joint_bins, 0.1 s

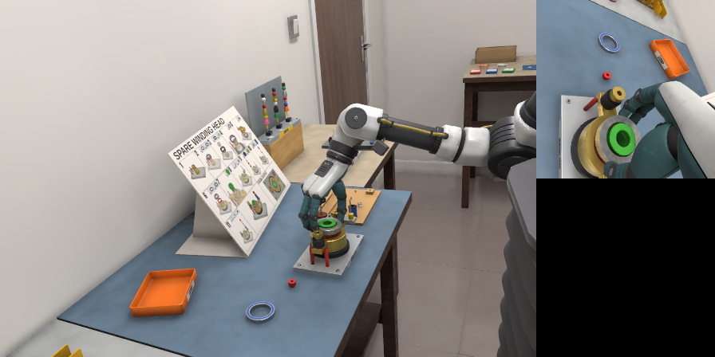R joints 12 29 97 55 -81 -43, 466 -310 83, 0 0 -100, 66 75 0, 53, tips 15 13 124, 24 81 126, 6 81 125, -10 42 56, -22 42 51. Torso joints 440. Base. Camera 249 582 567, 33 -87 -37, -94 -31 -13

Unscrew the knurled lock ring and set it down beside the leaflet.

129 130 131 129 126 131 103 128 128 128 128 128 128 128 128 128 128 128 128 128 128 128 128 128 128 128
